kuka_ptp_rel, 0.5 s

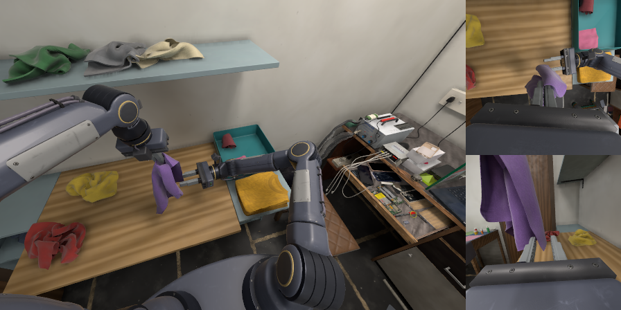R joints 26 75 39 87 44 54 43, 491 68 989, -9 99 9, 100 9 0, 30. L joints -5 14 28 94 -28 72 30, 444 100 1180, 24 -8 -97, -15 -99 4, 2. Torso joints 557. Base. Camera 50 -22 1570, 65 -19 -73, -28 -96 0

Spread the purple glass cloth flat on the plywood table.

R: PTP_REL {A1 0.02, A2 -0.06, A3 0.01, A4 0.06, A5 0.02, A6 0.05, A7 0.08}
R: GRIP(1.0)
L: GRIP(0.0)
